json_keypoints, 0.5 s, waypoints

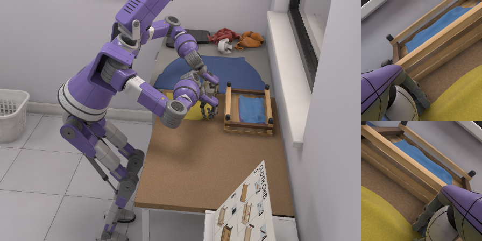R 491 1 15, 0 0 -100, 100 2 0, 11, tips 15 24 124, 24 49 125, 6 50 126, -10 40 66. L 487 203 16, -1 0 -100, -100 -2 1, 18, tips 15 -21 124, 24 -54 126, 7 -53 126, -10 -40 66. Base. Camera 502 -1955 1209, -7 84 -53, 99 10 3
{"right": {"points": [491.2, 1.0, 135.3, 475.5, 0.7, 15.4, 506.1, 1.3, 15.3], "thumb": [14.7, 23.9, 124.3], "index": [24.0, 49.0, 125.2], "middle": [6.4, 50.0, 125.8], "ring": [-9.9, 40.2, 66.0]}, "left": {"points": [488.4, 203.1, 135.5, 468.0, 202.5, 15.8, 506.2, 203.1, 15.3], "thumb": [15.2, -20.6, 124.2], "index": [23.7, -54.5, 125.7], "middle": [6.9, -53.2, 126.2], "ring": [-10.1, -40.3, 66.0]}, "base": [0.0, 0.0, 0.000]}

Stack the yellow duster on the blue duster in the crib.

{"right": {"points": [490.3, 1.3, 133.1, 479.4, 1.0, 13.2, 499.3, 1.4, 13.0], "thumb": [15.8, 36.8, 122.4], "index": [22.0, 45.0, 123.2], "middle": [5.4, 45.0, 123.3], "ring": [-9.9, 40.3, 60.6]}, "left": {"points": [487.4, 203.0, 132.2, 471.4, 202.5, 12.5, 499.0, 202.9, 12.0], "thumb": [15.1, -27.3, 124.2], "index": [23.7, -48.5, 124.8], "middle": [5.9, -46.2, 125.2], "ring": [-10.1, -40.3, 66.1]}, "base": [-0.1, -0.2, 0.000]}
